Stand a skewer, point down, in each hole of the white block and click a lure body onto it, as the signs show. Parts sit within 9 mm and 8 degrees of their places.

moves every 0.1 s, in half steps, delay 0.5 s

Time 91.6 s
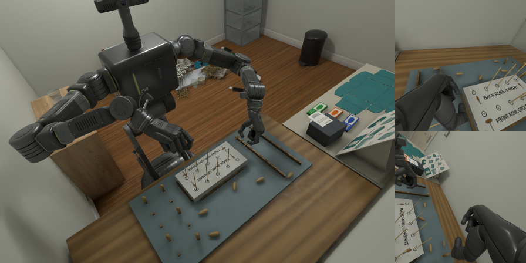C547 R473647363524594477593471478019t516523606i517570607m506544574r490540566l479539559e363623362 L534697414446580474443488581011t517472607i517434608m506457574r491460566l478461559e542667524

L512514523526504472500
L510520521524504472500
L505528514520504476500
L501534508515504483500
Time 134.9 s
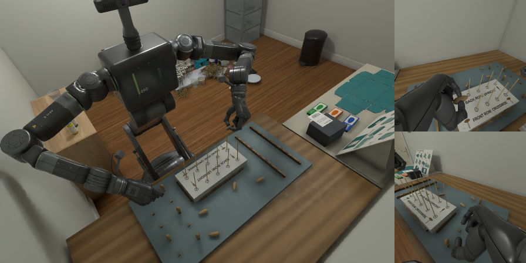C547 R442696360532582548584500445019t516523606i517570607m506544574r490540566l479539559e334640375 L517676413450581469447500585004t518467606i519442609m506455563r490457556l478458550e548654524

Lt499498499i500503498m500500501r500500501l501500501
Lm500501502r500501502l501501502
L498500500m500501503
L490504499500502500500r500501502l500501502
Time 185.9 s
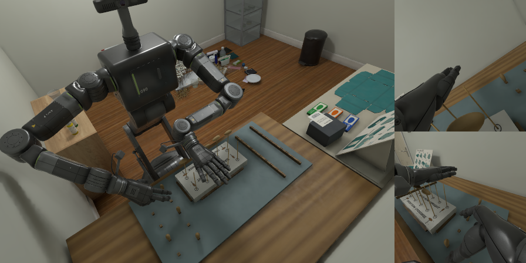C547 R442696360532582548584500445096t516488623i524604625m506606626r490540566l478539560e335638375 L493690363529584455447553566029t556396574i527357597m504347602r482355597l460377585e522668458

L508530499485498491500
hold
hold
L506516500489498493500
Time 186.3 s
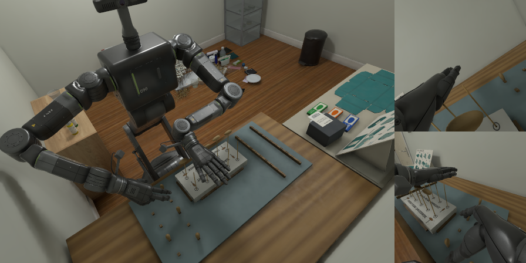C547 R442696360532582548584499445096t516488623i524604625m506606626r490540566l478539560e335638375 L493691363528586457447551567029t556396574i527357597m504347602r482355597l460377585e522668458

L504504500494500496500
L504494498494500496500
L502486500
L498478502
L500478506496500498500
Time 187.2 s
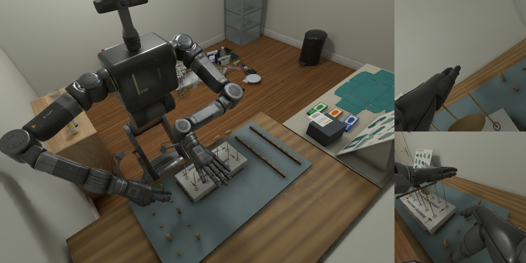C547 R442696359532582548584500445096t516488623i524604625m506606626r490540566l478539560e335638375 L493690362528586457447551568029t556396574i527357597m504347602r482355597l460377585e522668457

L532508524504500498500
L511514511
L500512502500500500500
L500510502
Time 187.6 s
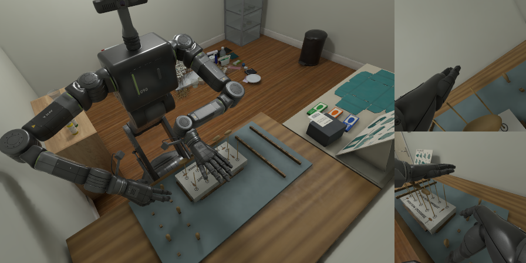C547 R442696359532582548584500445096t516488623i524604625m506606626r490540566l478539560e335638375 L498688366530586459448551569029t556396574i527357597m504347602r482355597l460377585e527666461

L502508504498500498500
L505512508496498498500
L507522508494498496500
L506532506492498495500
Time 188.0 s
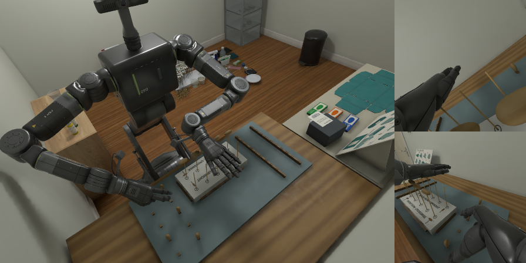C547 R442696359532582548584500445096t516488623i524604625m506606626r490540566l478539560e335638375 L504691370531586461449550570029t556396574i527357597m504347602r482355597l460377585e530666465

L506532502
L506532502492500495500
hold
hold
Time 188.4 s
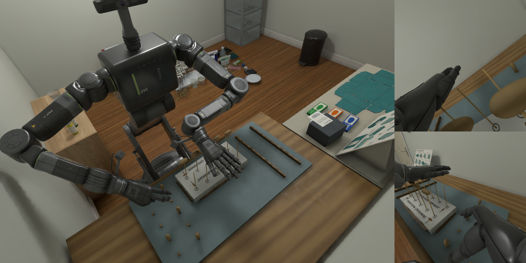C547 R442696359532582548584500445096t516488623i524604625m506606626r490540566l478539560e335638375 L504691370532586460449551569029t556396574i527357597m504347602r482355597l460377585e530667466

hold
L506516500489498493500
L504504502494498494500
L502500502494500496500
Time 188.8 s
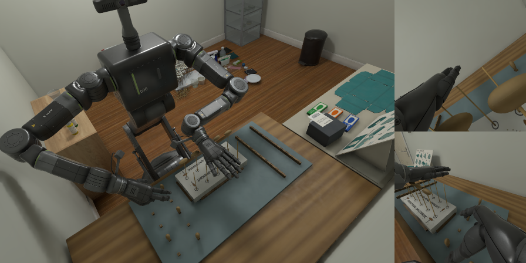C547 R442696360532582548584499445096t516488623i524604625m506606626r490540566l478539560e335638375 L504692370531587461449550570029t556396574i527357597m504347602r482355597l460377585e530667466

L500498504
L498498506
L497496508
L496494506e502494498
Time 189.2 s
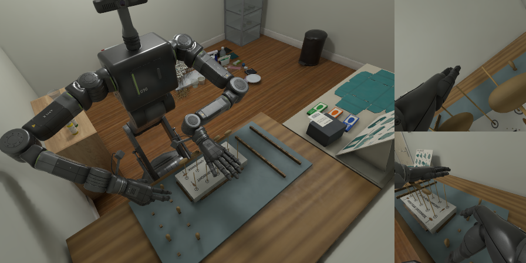C547 R442696360532582548584500445096t516488623i524604625m506606626r490540566l478539560e335639375 L504692370531587463449548571029t556396574i527357597m504347602r482355597l460377585e529667465

L498490504498500500500
L500484502500500500500
L506480506
L524482520494500500500
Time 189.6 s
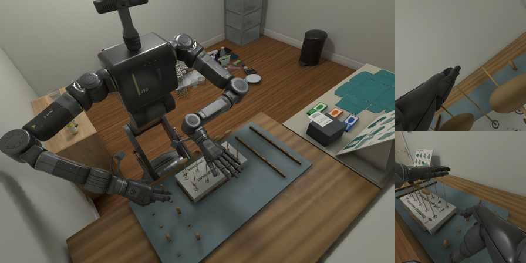C547 R442696359532582548584500445096t516488623i524604625m506606626r490540566l478539560e335638375 L504692371532587461449550570029t556396574i527357597m504347602r482355597l460377585e530667466

L547486537490500503500
L560490548486500503500
L560492546486500503500e537494569
L536502529
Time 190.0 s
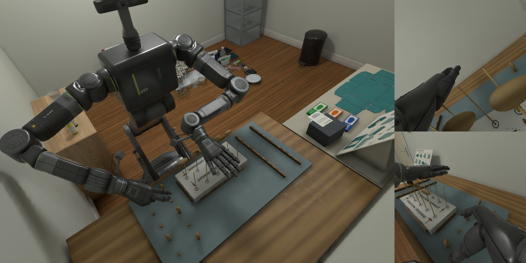C547 R442696359532582548584500445096t516488623i524604625m506606626r490540566l478539560e335638375 L503690371532587461449550570029t556396574i527357597m504347602r482355597l460377585e530666465

L515510513
L500514502500500500500
L500512500
L502510498498500498500
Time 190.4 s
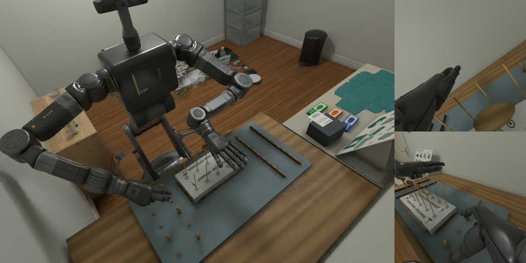C547 R442696359532582548584500445096t516488623i524604625m506606626r490540566l478539560e335638375 L512687378531584455449554566029t556396574i527357597m504347602r482355597l460377585e538665478

L504512500496500498500
L506522500492498497500
L508532499490498495500
L506534500492498495500
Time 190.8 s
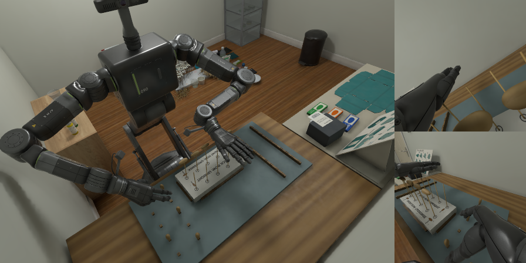C547 R442696359532582548584500445096t516488623i524604625m506606626r490540566l478539560e335638375 L516689380530583453448555565029t556396574i527357597m504347602r482355597l460377585e539666480

hold
hold
hold
hold
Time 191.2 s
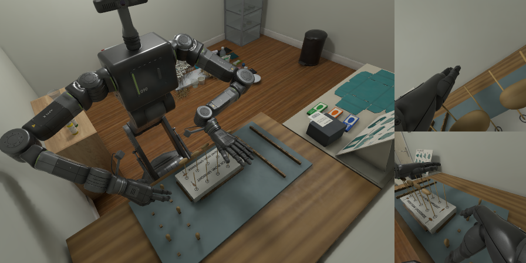C547 R442695360532582548584499445096t516488623i524604625m506606626r490540566l478539560e335638375 L516689379531582452448557564029t556396574i527357597m504347602r482355597l460377585e538667481

hold
L506514500490498495500
L504504500494498496500
L506500496
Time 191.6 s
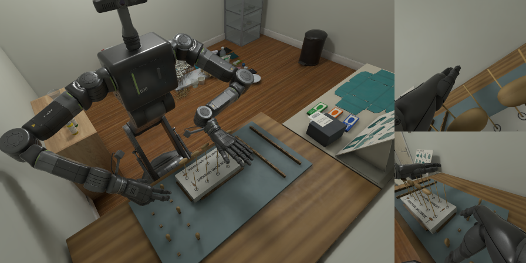C547 R442696360532582548584499445096t516488623i524604625m506606626r490540566l478539560e335638375 L516690380530584454448554566029t556396574i527357597m504347602r482355597l460377585e538667480

L506496494492500495500
L504498496
L504498498
L502494500
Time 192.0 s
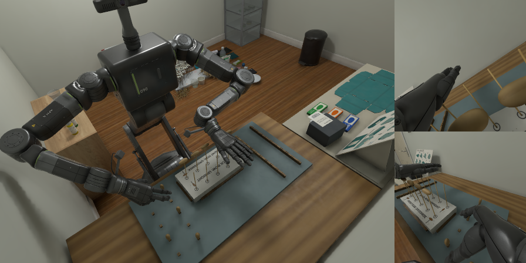C547 R442696360532582548584500445096t516488623i524604625m506606626r490540566l478539560e335638375 L516691380529585456447553567029t556396574i527357597m504347602r482355597l460377585e538666480

L502490502498500500500e504490498
L502484502
L504480506500500500500
L522488520502500502500
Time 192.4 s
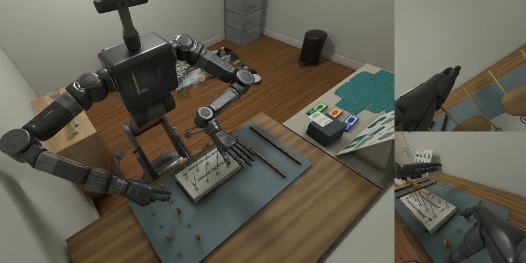C547 R442696359532582548584500445096t516488623i524604625m506606626r490540566l478539560e335638375 L516690378530583454448555565029t556396574i527357597m504347602r482355597l460377585e538666480

L543496537502500504500
L556506548504500506500
L554506548504500506500e527482562
L532510530e515488539
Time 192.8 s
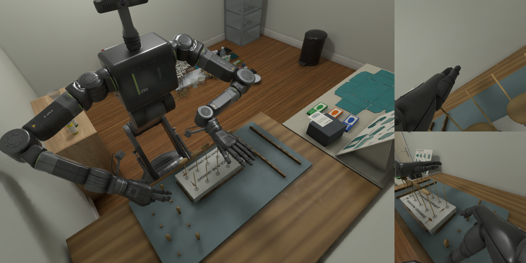C547 R442696359532582548584500445096t516488623i524604625m506606626r490540566l478539560e335638375 L517687378530583453448555565029t556396574i527357597m504347602r482355597l460377585e539665480

L513512513
L500514502
L500512500
L498510502498500498500
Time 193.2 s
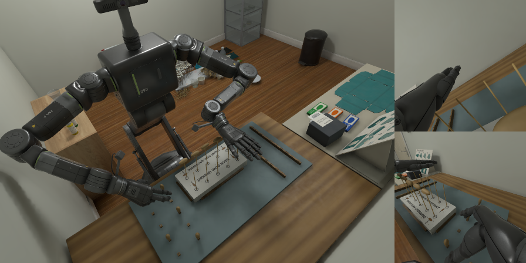C547 R442696359532582548584500445096t516488623i524604625m506606626r490540566l478539560e335638375 L526688386527586456446552567029t556396574i527357597m504347602r482355597l460377585e544662491

L500512504496500498500
L502522504492498497500
L504532502490498495500
L504532502
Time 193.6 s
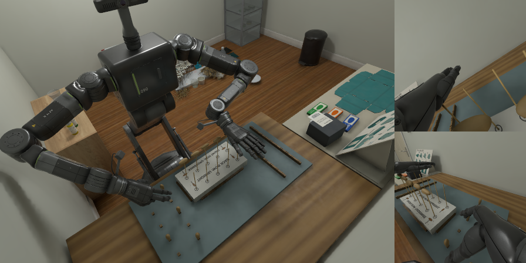C547 R442696359532582548584500445096t516488623i524604625m506606626r490540566l478539560e335638375 L528691387527586456446551567029t556396574i527357597m504347602r482355597l460377585e544662493

hold
hold
hold
L508528497
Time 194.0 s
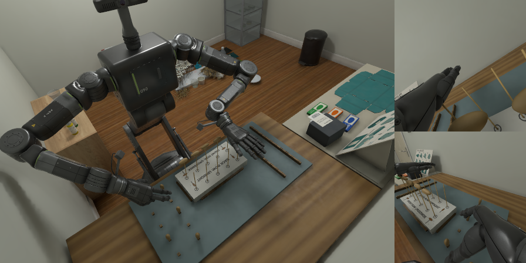C547 R442695360532582548584499445096t516488623i524604625m506606626r490540566l478539560e335638375 L527691388527585455446553566029t556396574i527357597m504347602r482355597l460377585e544663493

hold
Le483542513
Le472568522
Le460584527
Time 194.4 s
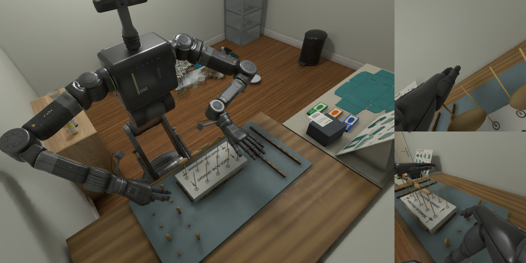C547 R442696360532582548584499445096t516488623i524604625m506606626r490540566l478539560e335638375 L527692388526586457446550568029t556396574i527357597m504347602r482355597l460377585e544663493

Le452588528
Le444588528
Le440588527
L506526498e434586525
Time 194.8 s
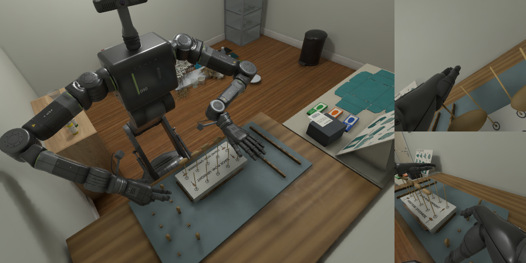C547 R442696360532582548584499445096t516488623i524604625m506606626r490540566l478539560e335638375 L527692388526586457446550568029t556396574i527357597m504347602r482355597l460377585e542666494

Le428584525
Le422582524
Le417578522
L508526499e411576521
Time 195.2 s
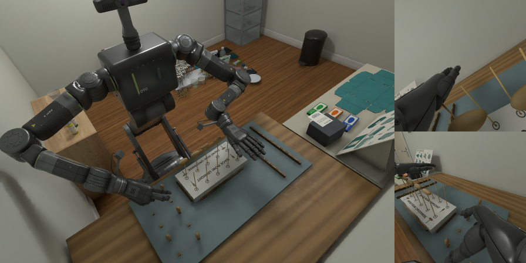C547 R442695360532582547584499445096t516488623i524604625m506606626r490540566l478539560e335638375 L527692388526586457446550568029t556396574i527357597m504347602r482355597l460377585e535679496

R504498502498500502500t499509501i500496500m500496499 L508522499e419562516
R505496510490500507500t499514501i500490500m500490499 L504510500492498495500e450536508
R507494519483500513500t500515501i500490500m500489500 L502498498494498496500
R508492527475500518500t500512500i500493499m500487500 L504490498494498498500
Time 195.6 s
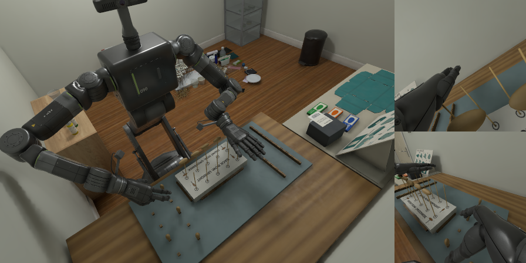C547 R442696360532582548584499445096t516488623i524604625m506606626r490540566l478539560e335638375 L527692388526586457446550568029t556396574i527357597m504347602r482355597l460377585e523692496

R509490533471500518500t500512500i500493499m500487500 L502482500
R505490536469498518500t500514500i500489500m500488500 L500478502
R505492534469500520500t500512500i500489500m500488500 L502478506496502498500
R506492528469500520500t500503500i500488500m500489500 L511480513498508504500
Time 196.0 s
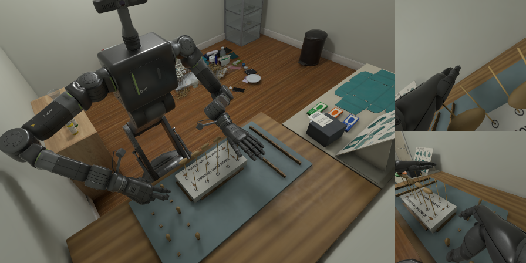C547 R442695361528586543584500445080t515501624i524593626m506597625r490540566l478539560e335637374 L527692388526587458446549569029t556396574i527357597m504347602r482355597l460377585e515697495

R508494521469500518500t500502500i500495500m500495500 L524486522501518510500
R507498516469500518500t500502500i500495500m501496500 L532496532501526514500
R505508510473500518500i500499500m500499500 L539506539501532518500
R504524506483500513500t500499500i500499500m500499500 L539510541499534520500
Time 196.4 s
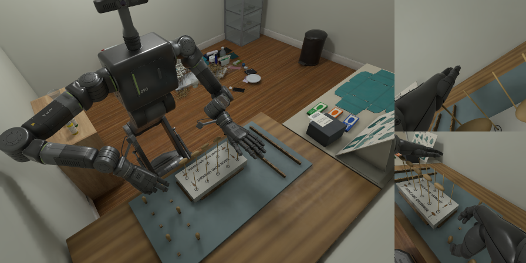C547 R443694367516596524584500445051t515516625i524582626m506582625r490540566l478539560e337636373 L527688388526586456446551567029t556396574i527357597m504347602r482355597l460377585e515697494

R502534504490500507500t500501500i500498500m500499500 L541508541499534520500
R500524502i500499500 L539508541501534520500
Rt500501500 L539508539501534520500
L539506539502532522500
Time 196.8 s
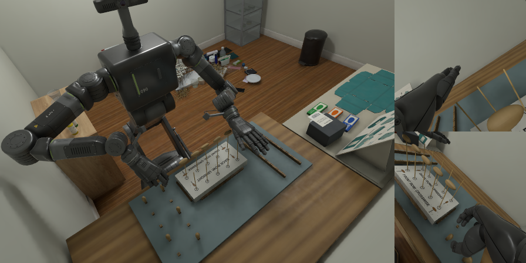C547 R443694369503600504584500445042t515519625i524575626m506575625r490540566l478539560e343636369 L532687393511588454454545576029t556396574i527357597m504347602r482355597l460377585e524692504

L539508539502532522500
L539508539502532522500
L535508534499530520500
L526504526499526516500
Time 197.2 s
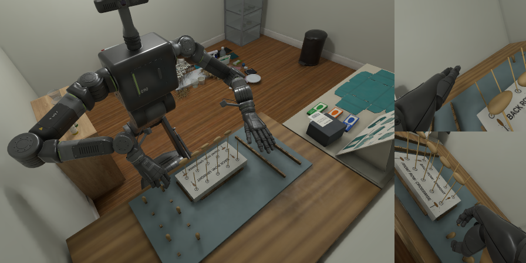C547 R444699369500600500584500445040t515519625i524574626m506574625r490540566l478539560e346638368 L539689401489589455468539586029t556396574i527357597m504347602r482355597l460377585e535680518

L515502519501520510500
L509500511500512506500
hold
L500498502500502502500
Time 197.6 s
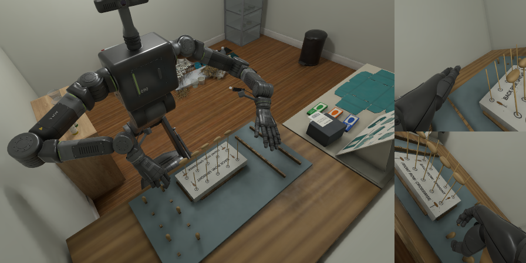C547 R444699370500600500584500445040t515519625i524574626m506574625r490540566l478539560e346638368 L547691409467586461481535592029t556396574i527357597m504347602r482355597l460377585e539673523

L498498502
hold
hold
hold
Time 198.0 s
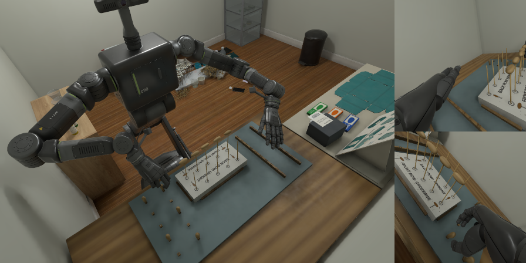C547 R444699369500600500584500445040t515519625i524574626m506574625r490540566l478539560e346638368 L549692412459584464489534593029t556396574i527357597m504347602r482355597l460377585e539673522

hold
hold
R498500498
L498500498
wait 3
R498516500t500505500i500495500m500496500
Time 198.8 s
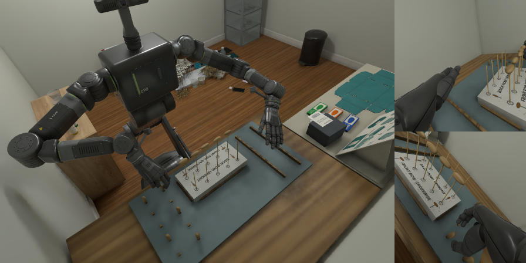C547 R444699369500600500584500445040t515519625i524574626m506574625r490540566l478539560e346638368 L549692412458584464489534593029t556396574i527357597m504347602r482355597l460377585e539673522

R498534500m500495500
R498540500t500505500i500495500
R500532500t500505500i500495500m500495500e508506497
R500518500t500502500i500498500m500499500
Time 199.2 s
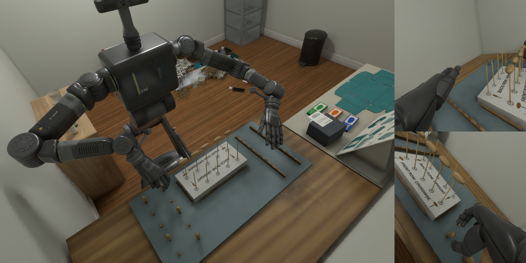C547 R443699369500600500584500445040t515519625i524574626m506574625r490540566l478539560e345638368 L549692412458584464489534593029t556396574i527357597m504347602r482355597l460377585e539673521

Rt500505499i500497499m500498499r500500499
Rt500502500i500498500m500498500r499500500
Rt500503499i500498500m500498500r499500500
Rt500506498i500497499m500497499r500500498l501500498
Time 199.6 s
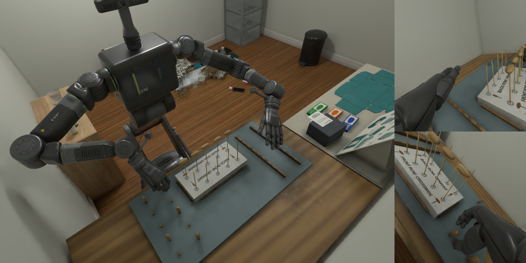C547 R443706369500600500584500445029t515525625i524568626m506568625r490540566l478539560e346641368 L549692411458584464489534593029t556396574i527357597m504347602r482355597l460377585e539673521

Rt500504500i500496500m500497500r501500500l501500500
Rt500502501m500496501
Ri500497501m500497501l500500501
Rt500503500i500495500m500496500
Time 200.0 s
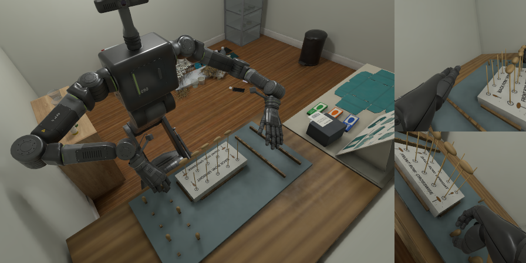C547 R443707369500600500584500445022t515528624i524565625m506566625r490540566l478539560e347641368 L549692412458584464489534593029t556396574i527357597m504347602r482355597l460377585e539673521

Rt500504500i500495500m500495500
Rt500504500i500494500m500495500
Rt500499500i500496500m500501500
Rt500505498i500498499m500499499
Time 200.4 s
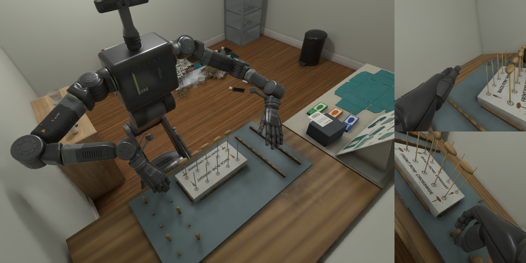C547 R443707369500600500584500445015t515532624i524561625m506562625r491540566l479539559e347641368 L549692411458584464489534593029t556396574i527357597m504347602r482355597l460377585e539673521

Rt501511496i499497498m500496498r499500498l500500498
Ri499498498r500500497l501500497
R500494500t501509498i499497499
R500486500i499496499r500500497l501501497
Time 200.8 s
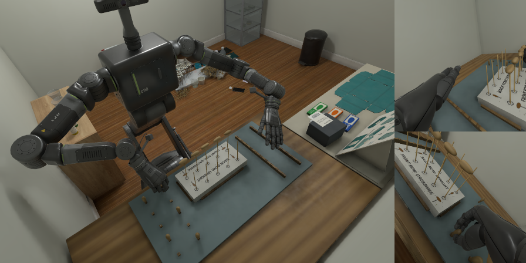C547 R443707369500600500584500445010t515533625i524556626m506559626r491540566l479539559e347641368 L549692412458584464489534593029t556396574i527357597m504347602r482355597l460377585e539673521

R502466502t500507498r500500497
R508442505500498500500m499495498l500500498
R521418508r500500497l500500498
R539402515500494500500
